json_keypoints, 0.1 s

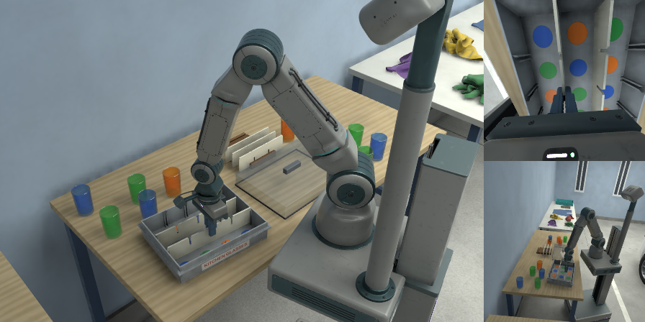R 405 112 56, 0 0 -100, 92 -40 0, 4. Base. Camera -216 977 1076, 41 -69 -59, -86 -51 -1
{"arm": {"points": [404.4, 112.1, 176.0, 394.1, 116.9, 55.9, 415.7, 107.5, 56.0]}, "base": [0.0, 0.0, 0.000]}

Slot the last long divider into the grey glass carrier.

{"arm": {"points": [404.3, 111.9, 166.0, 395.7, 116.3, 46.0, 414.2, 108.2, 46.1]}}
